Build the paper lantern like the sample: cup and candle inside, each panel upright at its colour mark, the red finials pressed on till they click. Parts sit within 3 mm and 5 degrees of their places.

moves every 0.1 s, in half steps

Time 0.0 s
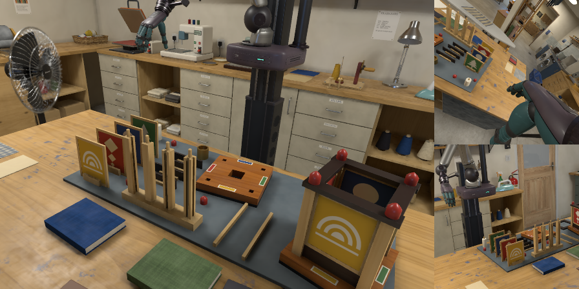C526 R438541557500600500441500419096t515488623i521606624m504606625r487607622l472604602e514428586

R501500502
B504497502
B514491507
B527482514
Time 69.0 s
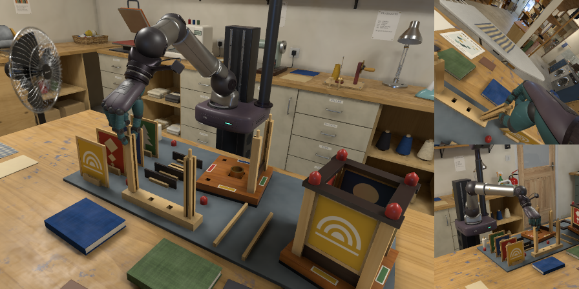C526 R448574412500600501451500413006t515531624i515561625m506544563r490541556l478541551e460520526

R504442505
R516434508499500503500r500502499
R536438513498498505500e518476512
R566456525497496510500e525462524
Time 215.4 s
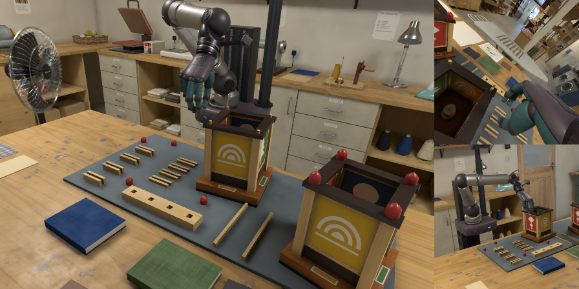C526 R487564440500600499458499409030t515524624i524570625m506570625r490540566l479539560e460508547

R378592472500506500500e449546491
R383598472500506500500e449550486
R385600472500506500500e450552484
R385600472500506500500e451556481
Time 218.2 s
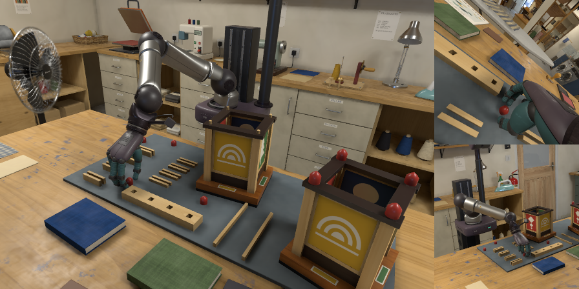C526 R441615428500600500450500414031t515524624i524570625m506570625r490540566l479539560e439537537

hold
Ri500496500m500496500
Rt500504500i500496500m500496500
Ri500496500m500496500
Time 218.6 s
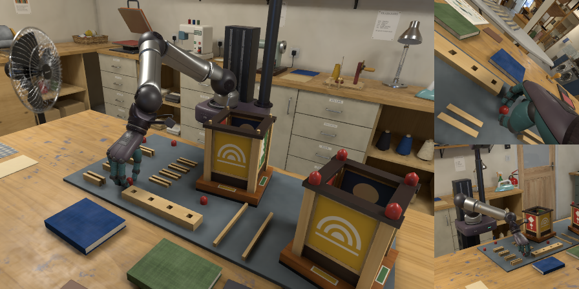C526 R441615428500600500450500414022t515529624i524565625m506565625r490540566l479539560e439537537

Rt500503500i500496500m500496500
Rt500503500i500495500m500496500
Rt500499500i500495500m500501500
Ri500497500m500501500
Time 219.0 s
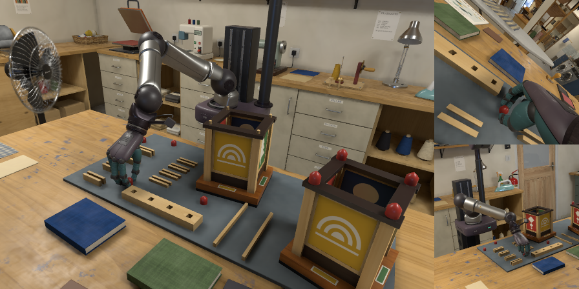C526 R441615428500600500450500414015t515531625i524560626m506562625r490540566l479539560e439537537

Rt500505498i500499499m500498499l500500499
Rt501508498r500500497l501500498
Rt501506499l501500497
Rr500500497
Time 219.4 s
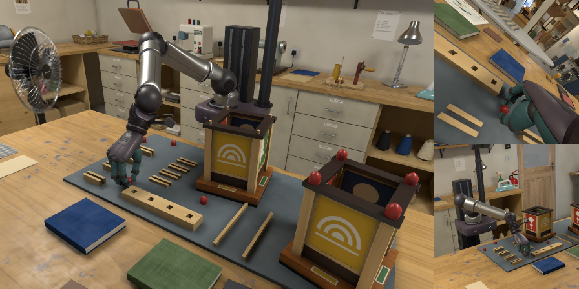C526 R441615428500600500450500414014t515532624i524560625m506562625r490540564l479539558e439537537

Ri499498499r500500497l500501498
Rm500497499r500501498l500501498
Rr500501498
Rr500501498l500501499
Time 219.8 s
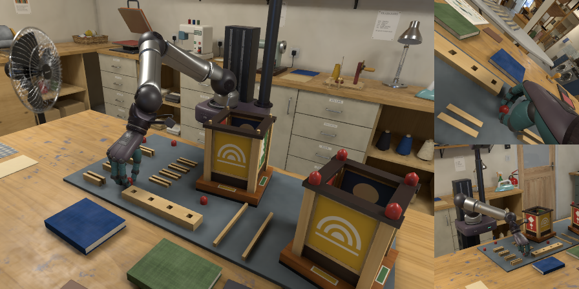C526 R441615428500600500450500414014t515532624i524560625m506561625r490541561l479540555e439537537

Rt500505499
Rl500500499
R502490504
R505476502
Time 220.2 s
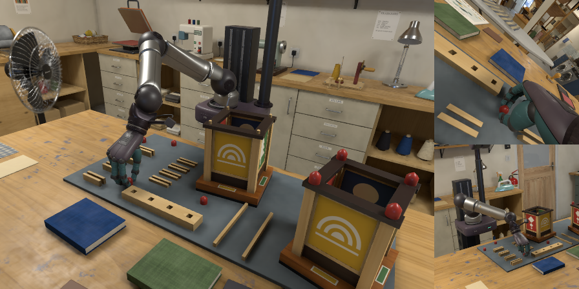C526 R441615428500600500450500414014t515532624i523560625m506561625r490541560l478541554e439537537

R514452503r500501499
R529432501500498500500t500506498l500500499
R554412500500496500500i500497500e521462504
R576400501502494499500e529456501
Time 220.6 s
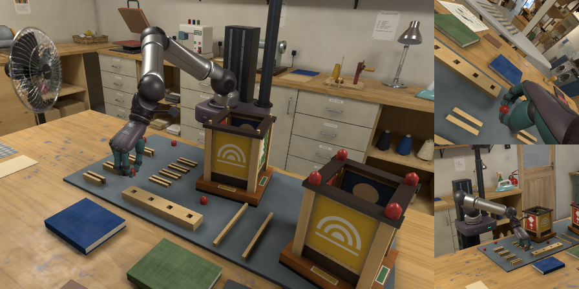C526 R445606428500600500450500413014t515533624i524560625m506561625r490542559l478540553e441532538

R595392500500494500500m500497499r500500499e534452499
R602390501500494500500l501501500e540450497
R607390502500494500500m500496499l501501499e543452495
R608390501502492499500i499497499e546456492
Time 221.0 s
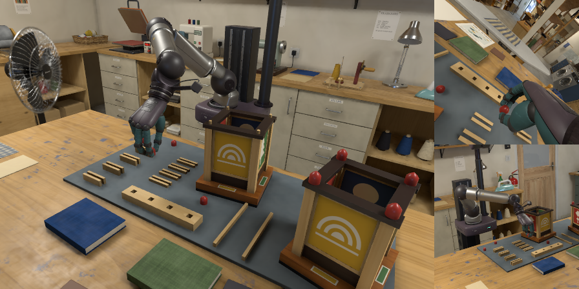C526 R461588427500600500453500412013t515533624i524560625m507562625r490542558l479541553e447524538

R607390502502492499500e547458489
R607390502500492500500e549460487
R607394502499492498500e550464484
R608402501499492498500e550468480
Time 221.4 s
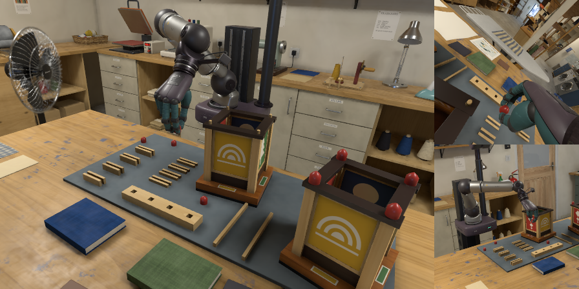C526 R478570427500600500457500410013t515532624i524560625m507561625r490542558l479541552e455517537

R602420501e547474477
R593440501500494500500e542480476
R570460502e533488480
R550476501500496500500
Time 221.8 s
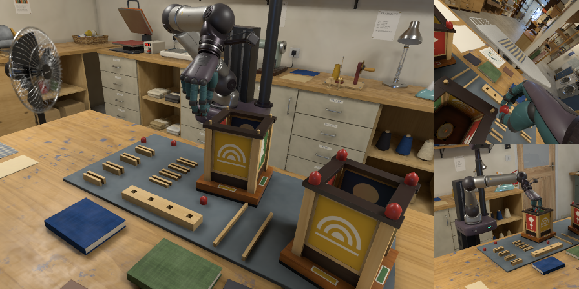C526 R494559427500600500460500408013t515532624i524560625m507561625r490542558l479541552e463513533

R528486504
R512494504
hold
hold
hold
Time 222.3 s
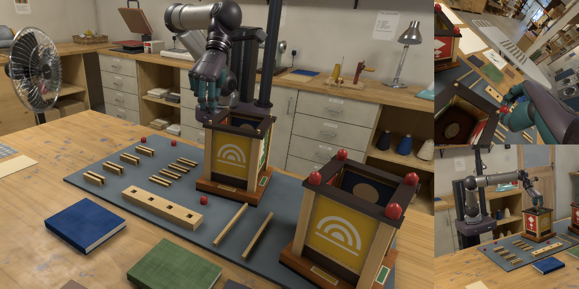C526 R497558427500600500461500408013t515532624i524560625m507561625r490542558l479541552e464512532

hold
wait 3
R499508503
R499518503
R499524503
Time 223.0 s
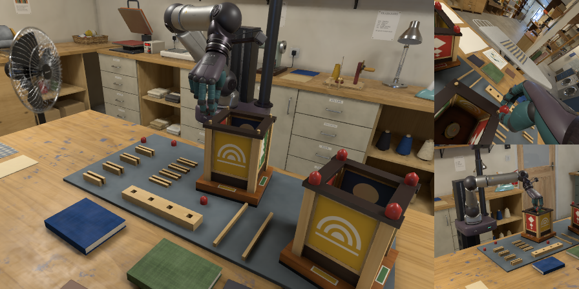C526 R497560427500600500461500408013t515532624i524560625m507561625r490542558l479541552e464513532

R499524503
R499518503
R499516503
R501512502
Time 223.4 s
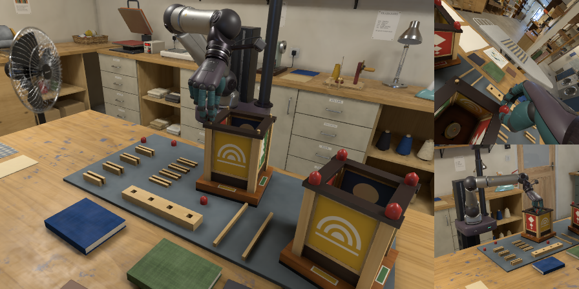C526 R497563427500600500461501408013t515532624i524560625m507561625r490542558l479541552e464513532

R501510502
R499506503
hold
Rt501506499i500498499m499496498
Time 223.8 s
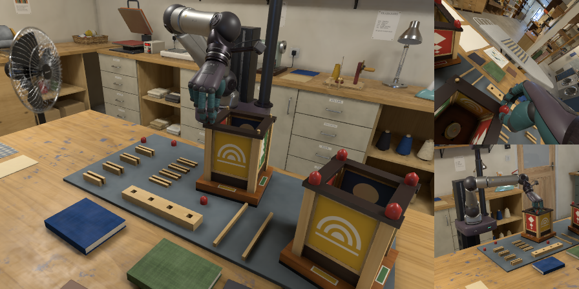C526 R497564427500600500461500408013t515532624i524560625m507561625r490542558l479541552e463513532

hold
hold
hold
hold
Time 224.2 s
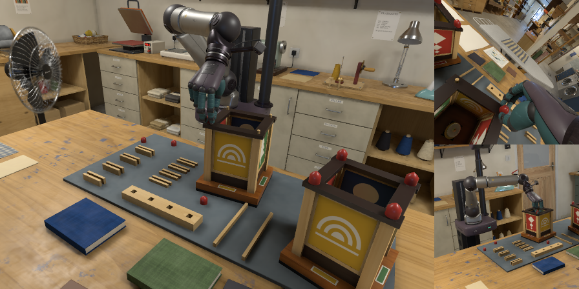C526 R497564427500600500461500408013t516532624i524560625m506561625r490542558l479541552e463513532

Rt500503499i500499500m500498499
R502496504t499500500i500499500m500500501
Rt500498500i500502500m500502500
R500492504t500496500i500504500m500504500
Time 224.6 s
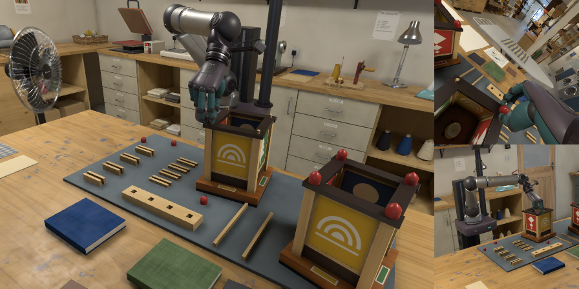C526 R498564427500600500461500408016t515530624i524561625m506562625r490542558l479541552e463513532

R498484505500498500500t500493500i500509500m500508500r500500502l500499502
R493470509500496500500e492500507
R481454523500492500500r500497504l500498505e484496524
R466444538500486500500r500498504l500499504e475492545
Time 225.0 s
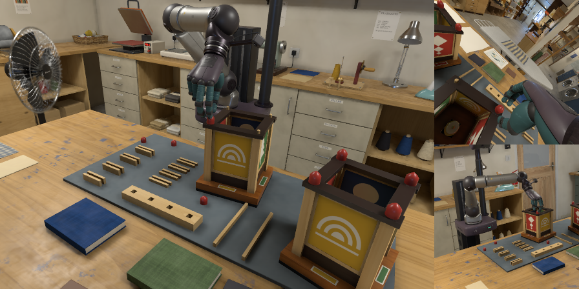C526 R496559429500600500464501407030t515524624i524569625m506570625r490540561l479539556e463513533

R447460561500480500500l500499504e456496572
R431488580500472500500r500500502e436508591
R418528594500466500500r500500502e417528608
R410556602500462500500r500500502l501500501e405548617
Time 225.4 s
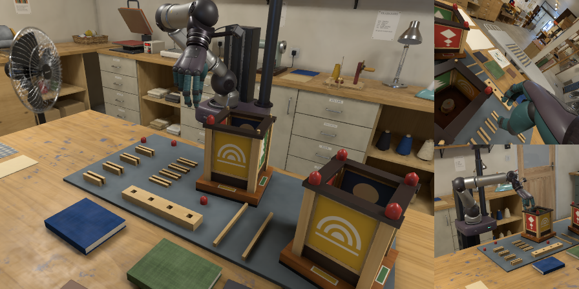C526 R485558441500600500479500402031t515524624i524569625m506570625r490540564l478539559e454513547

R408574607500460500500e402568620
R407582610499460498500r500500501e405586621
R407584610499460498500e411600621
R407584610499460498500e421612619
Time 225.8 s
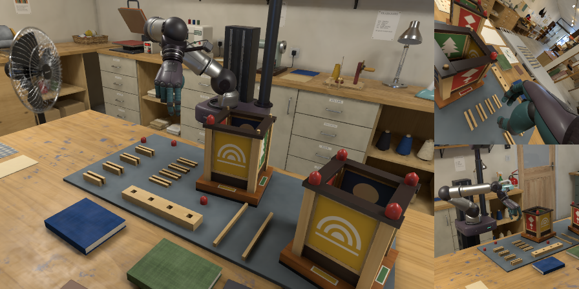C526 R471570456500600500499500400031t515524624i524569625m506570625r490540566l479539559e438526567

R407584610500460500500e435620615
R407584610500460500500e449626612
R406584608501460502500e462630607
R406584608500460500500e476628600
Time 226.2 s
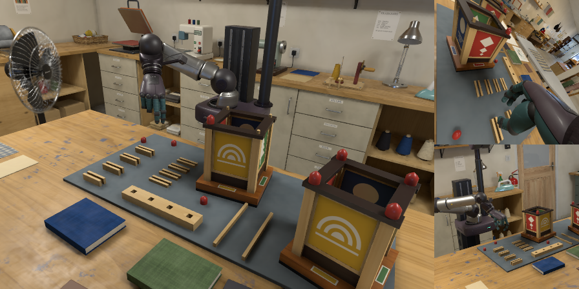C526 R453586476500600500524500403031t515524624i524569625m506570625r490540566l479539559e428546586

R408586607500460500500e489624595
R411586605500462500500e501616586
R423584592501466502500e506604567
R438580575501472502500e509586555
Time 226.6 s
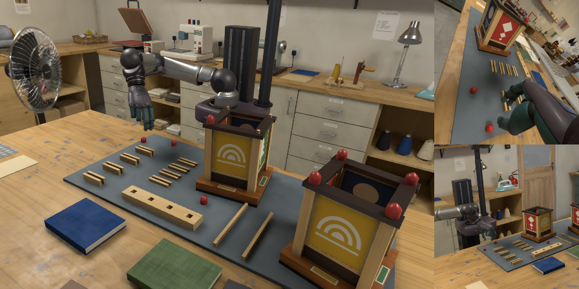C526 R439600493500600500544499410031t515524624i524569625m506570625r490540566l479539559e427566601

R460568549501480502500
R477550529
R490530513
R498512505
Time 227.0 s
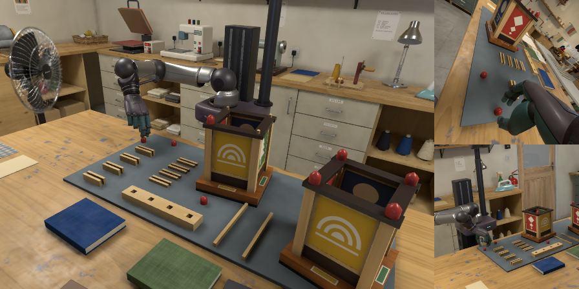C526 R434608498500600500550500413031t515524624i524569625m506570625r490540566l479539559e428574606

hold
R503500501
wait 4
R504500498
hold
hold
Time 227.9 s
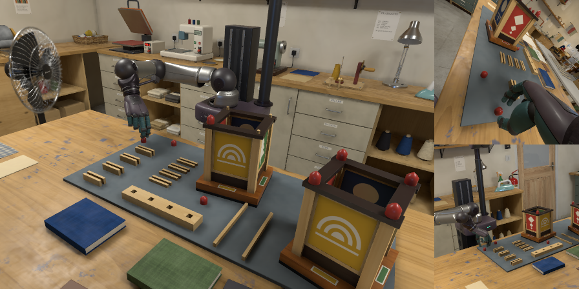C526 R435609498500600500550500413031t515524624i524569625m506570625r490540566l479539559e428574606

R504498500
hold
R503498501
hold
R501502502
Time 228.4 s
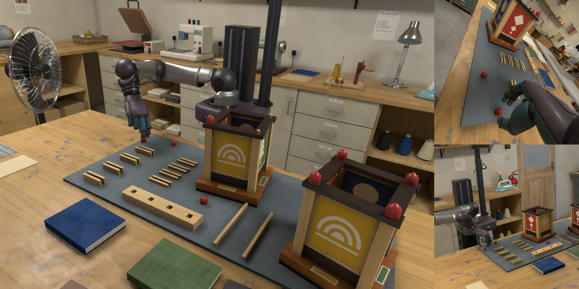C526 R435609498500600500550500413031t515524624i524569625m506570625r490540566l479539559e428574606

R503508501500498500500
R503518501
R504526500
R502528499
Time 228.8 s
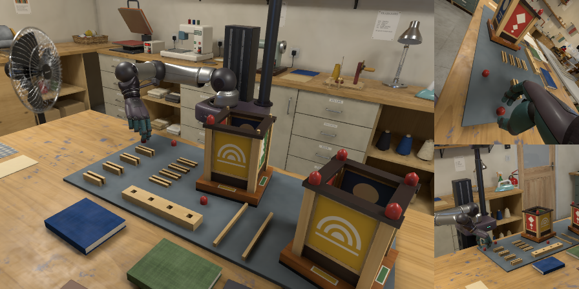C526 R435612498500600500550500414031t515524624i524569625m506570625r490540566l479539559e428575606

R502526499500500500500
R503520501
hold
R503504501
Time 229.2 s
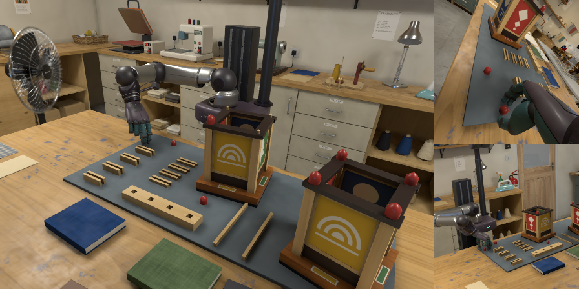C526 R435615498500600500550500414031t515524624i524569625m506570625r490540566l479539559e429577606

hold
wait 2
Rt500505500i500495500m501495500
hold
Rt500505500i500495500m500495500
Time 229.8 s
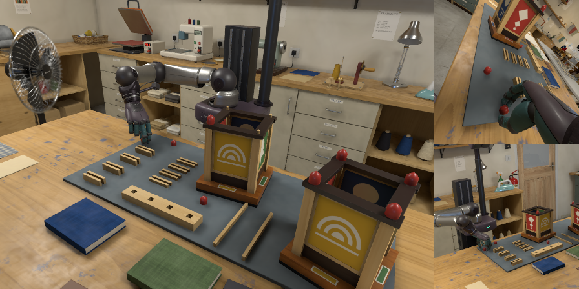C526 R435615498500600500550500414023t515528625i524565625m507565626r490540566l479539559e429577606

Rt500505500i500495500m500494500
Rt500504500i500495500m500494500
Rt500505500i500495500m500494500
Rt500501500i500495500m500499500
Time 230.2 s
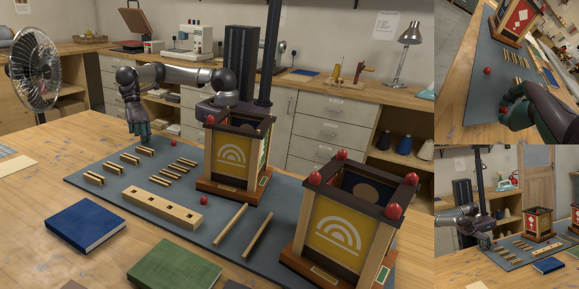C526 R435615498500600500550500414015t515530625i524560625m507561626r490540566l479539559e429577606

Ri499494500m500500499
Rt500506498i499499499m500496498
Rt500509498i499499499m500495498r500500498l500500498
Rt500508498r500500497l500500497
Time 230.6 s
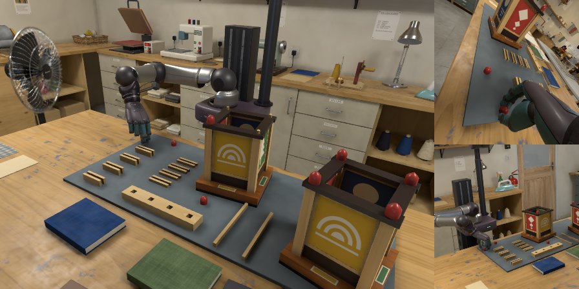C526 R435615498500600500550500414014t515531625i524559625m507560625r490540564l479539558e429577606

hold
Rr500500497l500501498
Rl500501498
hold
Rr499501498l500501498
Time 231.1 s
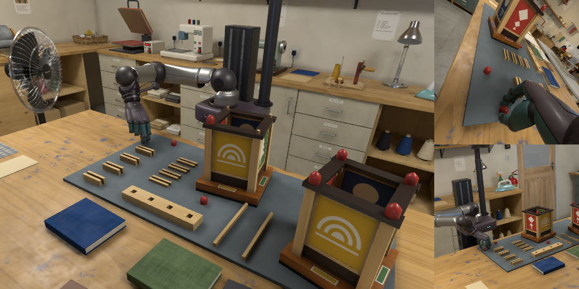C526 R435615498500600500550500414013t515531625i524559626m507560626r491540561l479540555e429577606

R503496501i499497499
R504488500t500507498e498500496
R507472497r500501499e496496495
R520448490
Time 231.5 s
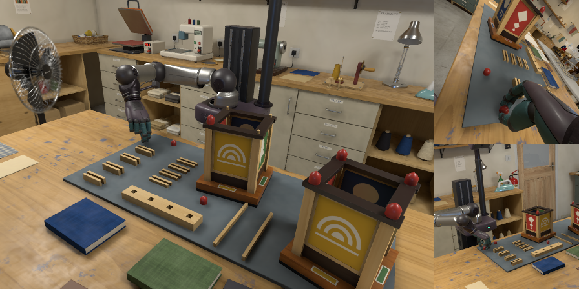C526 R435613497500600500550500414013t515531624i523559625m507560626r490541559l478541554e428577606

R535426481500498500500
R566412466500496500500i500497499r500501499l501500499
R592408451e486432445
R612406441500494500500t500508498e485430426
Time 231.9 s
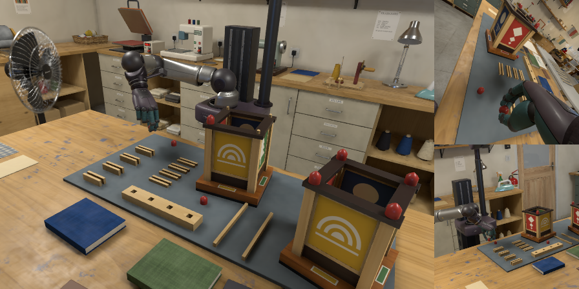C526 R444601493500600500552500414013t515531624i524559625m507560626r490542558l479541553e427568600

R619406436500494500500e487428417
R621406435500494500500e493422410
R623408437499494498500r500500499e501420407
R623408437499494498500e508418404
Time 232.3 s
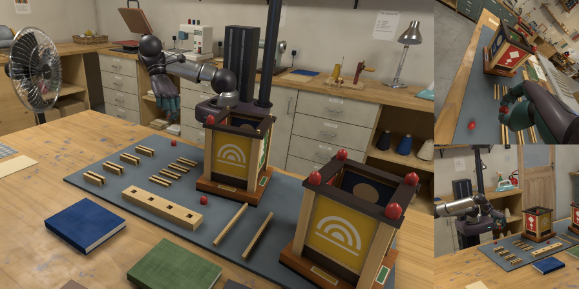C526 R466584481500600501555500416013t515532624i524559625m507560626r490542558l479541553e425555586

R625410436499494498500e516420396
R624412434500494500500e523420393
R626416433498494501500e533422391
R628418432498494501500e541424390
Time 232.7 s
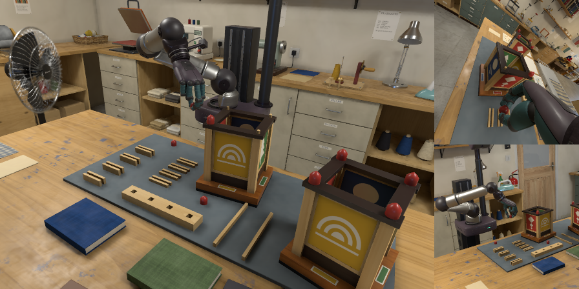C526 R486569469500600501558500418013t515532624i524559625m507560626r490542558l479541553e429542568

R627424435e549430393
R618436441499494498500
R604450447
R579466461
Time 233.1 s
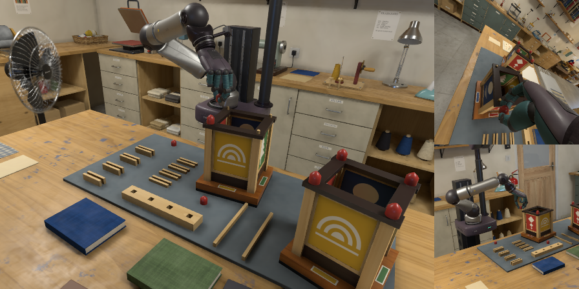C526 R505559459501600501560500420013t515532624i524559625m507560626r490542558l479541553e437531552

R554478474498498501500
R530488488
hold
hold
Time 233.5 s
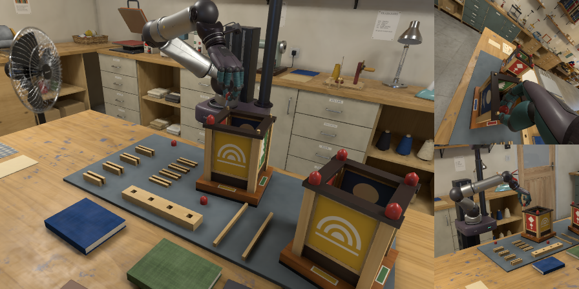C526 R510557456500600500561500420013t515532624i524559625m507560626r490542558l479541553e441528546

hold
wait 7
R497500503
hold
hold
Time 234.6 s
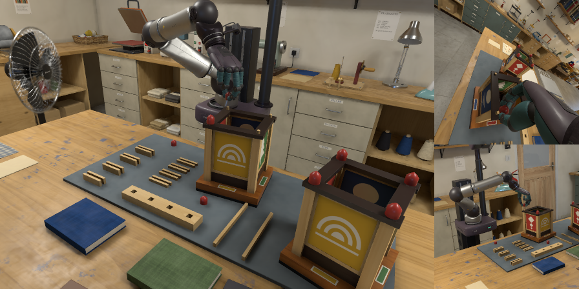C526 R510558456500600500561500420013t515532624i524559625m507560626r490542558l479541553e441528546

hold
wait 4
R501508502
R502518504
R500526504
